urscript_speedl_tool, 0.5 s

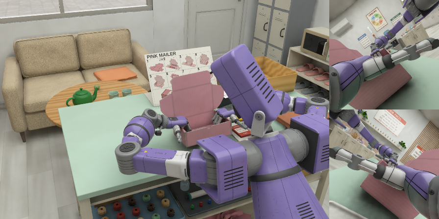R 247 826 1290, -44 88 -17, -83 -47 -30, 14, tips 122 1 31, 19 31 94, 3 30 97, -9 34 97. L 101 826 1238, 44 88 15, -83 47 -29, 12, tips 122 -2 32, 20 -32 96, 8 -27 105, -10 -34 97. Base. Camera 1679, 0 48 88, 100 1 0

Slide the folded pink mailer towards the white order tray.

speedl(in_tool([-0.039, 0.016, 0.050, 0.01, 0.02, -0.06]), a=5) # right
rq_move(219) # right
set_thumb([0.000, 0.000, 0.000]) # right
set_index([0.002, 0.003, 0.003]) # right
set_middle([0.000, 0.000, 0.000]) # right
set_ring([0.000, 0.000, 0.000]) # right
speedl(in_tool([-0.028, 0.048, 0.016, 0.01, -0.03, -0.05]), a=5) # left
rq_move(229) # left
set_thumb([0.000, 0.000, 0.000]) # left
set_index([-0.002, 0.008, -0.006]) # left
set_middle([0.000, 0.000, 0.000]) # left
set_ring([0.000, 0.000, 0.000]) # left
set_base([0.000, 0.000, 0.000])
